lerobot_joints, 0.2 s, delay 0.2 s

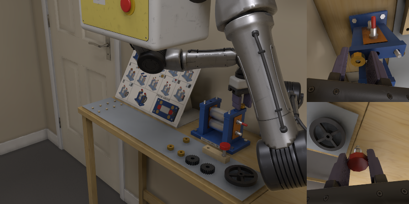R joints -14 33 -21 123 25 -96 4, 273 -261 138, 0 1 -100, 50 -87 0, 34. L joints 32 4 -58 85 29 -98 128, 439 -30 158, 0 0 -100, -94 33 0, 35. Torso joints 625. Base. Camera -568 -680 668, 61 68 -40, 75 -67 1
{"right_j1.pos": -13.8, "right_j2.pos": 33.4, "right_j3.pos": -20.6, "right_j4.pos": 123.4, "right_j5.pos": 24.9, "right_j6.pos": -95.6, "right_j7.pos": 3.7, "right_grip.pos": 36, "left_j1.pos": 31.6, "left_j2.pos": 4.4, "left_j3.pos": -57.9, "left_j4.pos": 84.7, "left_j5.pos": 28.8, "left_j6.pos": -98.3, "left_j7.pos": 128.2, "left_grip.pos": 37, "t1.pos": 624.6, "forward.pos": 0.0, "left.pos": 0.0, "turn_left.pos": 0.0}

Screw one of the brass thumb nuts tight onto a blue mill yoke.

{"right_j1.pos": -13.7, "right_j2.pos": 33.4, "right_j3.pos": -20.6, "right_j4.pos": 123.4, "right_j5.pos": 24.9, "right_j6.pos": -95.6, "right_j7.pos": 3.7, "right_grip.pos": 0, "left_j1.pos": 31.9, "left_j2.pos": 4.7, "left_j3.pos": -58.4, "left_j4.pos": 84.8, "left_j5.pos": 29.3, "left_j6.pos": -98.2, "left_j7.pos": 124.9, "left_grip.pos": 15, "t1.pos": 624.6, "forward.pos": 0.0, "left.pos": 0.0, "turn_left.pos": 0.0}
